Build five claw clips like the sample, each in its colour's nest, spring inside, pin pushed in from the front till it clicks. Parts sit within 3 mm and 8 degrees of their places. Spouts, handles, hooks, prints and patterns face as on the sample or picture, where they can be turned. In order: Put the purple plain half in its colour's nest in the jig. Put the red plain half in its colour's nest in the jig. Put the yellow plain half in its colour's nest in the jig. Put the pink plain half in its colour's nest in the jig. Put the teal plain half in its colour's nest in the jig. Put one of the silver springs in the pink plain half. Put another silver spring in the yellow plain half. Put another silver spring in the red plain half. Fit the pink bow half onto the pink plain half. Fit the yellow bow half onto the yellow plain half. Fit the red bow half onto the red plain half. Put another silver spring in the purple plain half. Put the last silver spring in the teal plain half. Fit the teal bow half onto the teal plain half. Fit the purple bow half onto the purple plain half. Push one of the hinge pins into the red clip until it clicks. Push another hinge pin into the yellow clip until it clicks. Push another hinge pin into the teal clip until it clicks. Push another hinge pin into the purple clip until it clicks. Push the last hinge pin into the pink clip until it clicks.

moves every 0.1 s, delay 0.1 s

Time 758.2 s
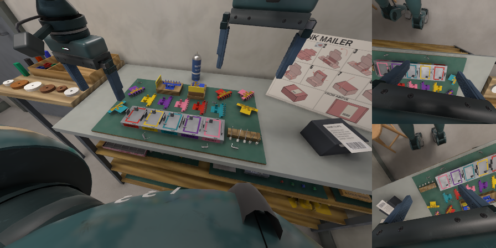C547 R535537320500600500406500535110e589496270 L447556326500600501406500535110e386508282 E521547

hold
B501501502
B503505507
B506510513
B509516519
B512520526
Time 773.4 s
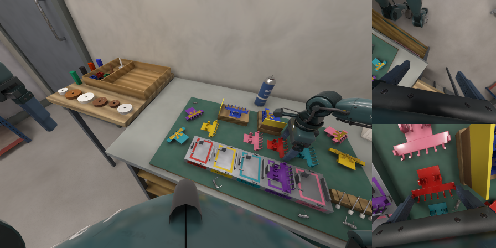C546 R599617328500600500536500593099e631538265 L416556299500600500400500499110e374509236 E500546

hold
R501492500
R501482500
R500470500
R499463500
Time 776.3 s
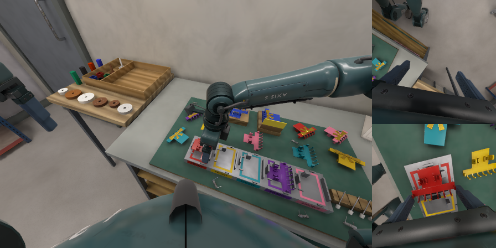C546 R523605320502600505536495593099e592528304 L416557299500600500400500499110e374509236 E500546

R501507500499500499500
R500510501
R499510502
R500508502
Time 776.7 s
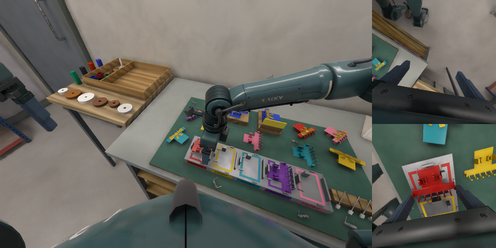C546 R523609320503600504536495593099e591530305 L416557299500600500400500499110e374509236 E500546

R500505501
R499503500
R499502499
R500503499497500501500
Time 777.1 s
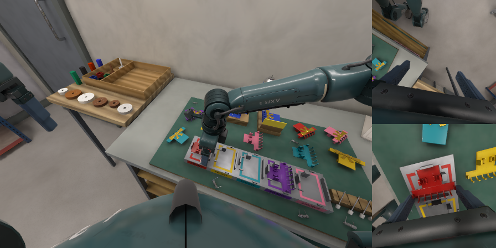C546 R522610320503600504536495593099e591531305 L416557299500600500400500499110e374509236 E500546

R500503499495500502500
hold
hold
R500500500
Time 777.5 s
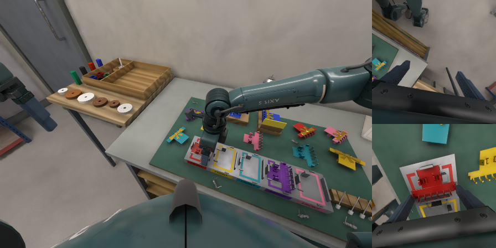C546 R523611320501600500536500593099e591532305 L416557299500600500400500499110e374509236 E500546

hold
R500500500500500500510
R500500500500500500508
hold
R500500500
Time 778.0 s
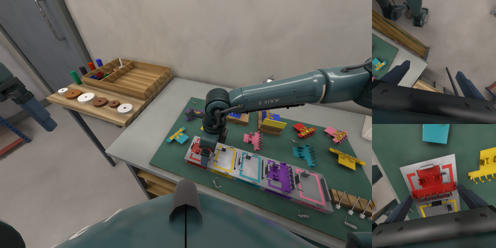C546 R523611320501600500536500593108e591532305 L416557299500600500400500499110e374509236 E500546

R500498500
R500490500
R500480501e503488497
R502477507e503484496
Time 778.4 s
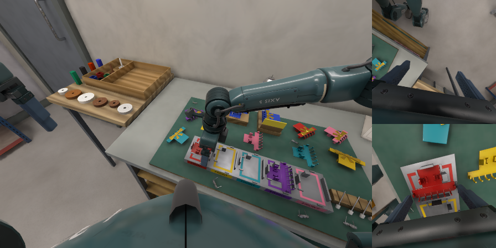C546 R523609320501600500536500593107e592531305 L416557299500600500400500499110e374509236 E500546

R505480515e502489497
R509488530
R512496543
R515501551
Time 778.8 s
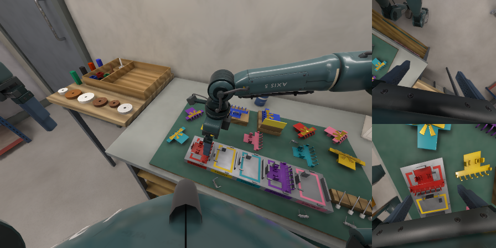C546 R525601330501600500536500593107e592528304 L416556299500600501400500499110e374509236 E500546

R516504553
R514514546501499501500
R511522535
R506523521501500500500
